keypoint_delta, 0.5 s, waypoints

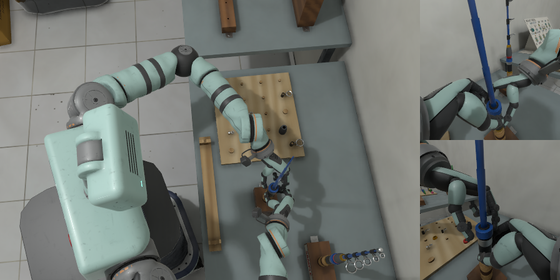R 180 1154 257, -34 71 62, 88 0 48, 20, tips 13 23 104, 18 55 105, 4 55 105. L 177 1109 262, -11 83 -55, -98 -1 18, 20, tips 13 -17 105, 12 -62 105, 5 -36 59. Base. Camera 1305, 0 94 34, 100 0 0

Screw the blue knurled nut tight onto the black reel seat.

R500500500513500506488500492t500511497i499493498m500496499 L450499490614500493590499543t499494500i501503500m500500503 B500500500
